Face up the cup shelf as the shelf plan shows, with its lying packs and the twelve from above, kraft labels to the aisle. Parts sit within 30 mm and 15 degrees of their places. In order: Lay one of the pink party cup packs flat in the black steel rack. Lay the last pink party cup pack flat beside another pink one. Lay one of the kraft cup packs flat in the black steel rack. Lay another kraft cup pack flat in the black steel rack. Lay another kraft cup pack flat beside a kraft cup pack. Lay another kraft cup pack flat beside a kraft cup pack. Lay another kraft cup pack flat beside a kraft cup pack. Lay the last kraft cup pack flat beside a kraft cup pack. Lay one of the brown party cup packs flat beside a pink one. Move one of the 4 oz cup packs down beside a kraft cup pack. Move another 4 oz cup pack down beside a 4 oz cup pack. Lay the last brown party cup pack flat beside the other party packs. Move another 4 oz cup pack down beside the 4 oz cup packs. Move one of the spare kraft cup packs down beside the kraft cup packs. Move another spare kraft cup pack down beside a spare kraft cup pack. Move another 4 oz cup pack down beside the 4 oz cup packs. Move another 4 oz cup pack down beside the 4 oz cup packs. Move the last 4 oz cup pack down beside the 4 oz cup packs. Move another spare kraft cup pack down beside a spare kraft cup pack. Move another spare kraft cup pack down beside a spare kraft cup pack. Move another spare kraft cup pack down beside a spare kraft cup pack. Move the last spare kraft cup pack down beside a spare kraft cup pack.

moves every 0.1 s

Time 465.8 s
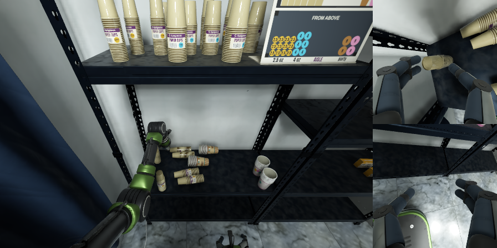C538 R555714297532574559594468489081t500450645i512548647m488548647e561644179 L457673412464579549580554472055t500537645i512465647m488465647e453639306 E500538

L495495500501480487500
L495495500501480487500
L495495500500480487500
L495494501500479487500
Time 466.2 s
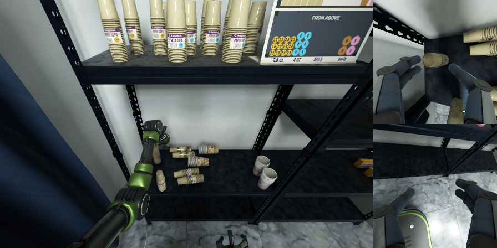C538 R555714297532574559594468489081t500450645i512548647m488548647e560644179 L455672412465584541591541493055t500537645i512465647m488465647e451639307 E500538

L495494501500479487500
L495495500500480487500
L494496500500480487500
L494495500500480486500
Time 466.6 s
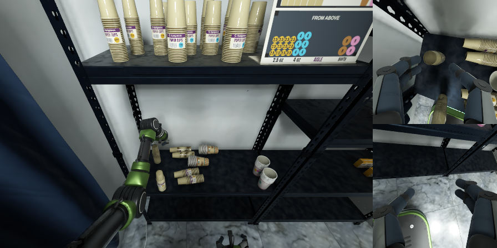C538 R555714297532574559594468489081t500450645i512548647m488548647e560644179 L454670412470590532595526516055t500537645i512465647m488465647e449638308 E500538

L494495500500480486500
L494495500499480486500
L493495500499481486500
L493495501499482487500
